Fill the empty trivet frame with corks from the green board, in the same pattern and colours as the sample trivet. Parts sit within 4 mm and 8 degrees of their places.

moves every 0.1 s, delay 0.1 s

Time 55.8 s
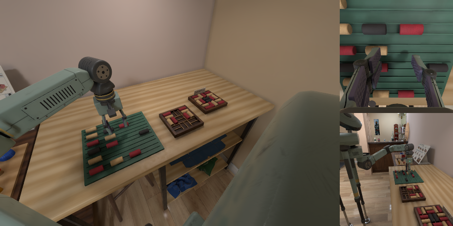C540 R440602346500600500588500548054e402557264

R486505493
R493503497
hold
hold
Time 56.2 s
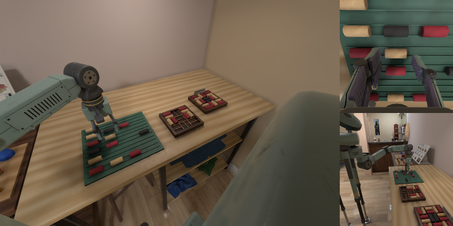C540 R434604343500600500588500548054e401558261

hold
R501505500
R501510500
R500511501
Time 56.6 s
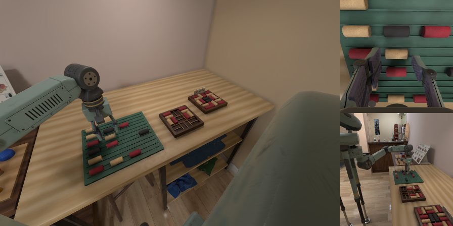C540 R435606343500600500588500548054e401559261

R500509500500500500496
R500506500
R500503500500500500487
R500501500
